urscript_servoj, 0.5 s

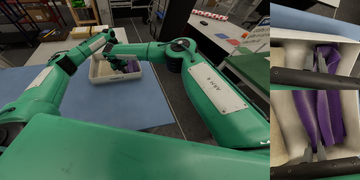R joints 94 -20 -111 56 -94 85 -123, 626 183 51, 27 -27 -93, 28 -90 34, 12. L joints 75 30 -69 55 86 -77 41, 802 250 52, 16 -32 -93, 32 -87 36, 10. Torso joints 564. Base. Head 10 55. Camera 127 15 544, 56 10 -82, 17 -98 0
servoj([1.6402, -0.3431, -1.9315, 0.9738, -1.6410, 1.4855, -2.1419]) # right
rq_move(228) # right
servoj([1.3015, 0.5317, -1.2010, 0.9680, 1.4955, -1.3444, 0.7236]) # left
rq_move(233) # left
set_torso([0.564])
set_base([0.000, 0.000, 0.0000])
set_head([0.1756, 0.9585])

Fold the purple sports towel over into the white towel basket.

servoj([1.6295, -0.3648, -1.9287, 0.9482, -1.6397, 1.4808, -2.1435]) # right
rq_move(241) # right
servoj([1.2961, 0.5510, -1.2040, 0.9860, 1.4838, -1.3506, 0.7296]) # left
rq_move(240) # left
set_base([0.000, 0.000, -0.0002])
